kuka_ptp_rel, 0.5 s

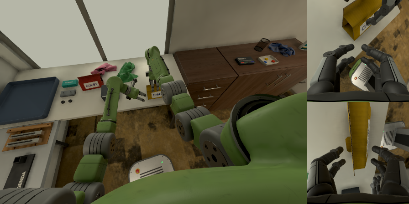R joints 0 40 27 27 134 130 -40, 625 -193 84, -17 2 -99, -98 12 17, 69, tips 18 -43 146, 18 42 146, -18 43 146, -18 -42 146. L joints -17 1 60 37 61 -101 92, 553 -80 88, 7 -54 -84, -75 -59 31, 16, tips 18 16 147, 18 -17 147, -18 -16 146, -18 16 147. Torso joints 725. Base. Head -18 58. Camera 101 -21 757, 50 -16 -85, -30 -95 0

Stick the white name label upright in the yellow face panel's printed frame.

R: PTP_REL {A1 1.67, A2 -10.24, A3 14.36, A4 6.01, A5 -4.72, A6 5.66, A7 -5.61}
R: GRIP(68.9)
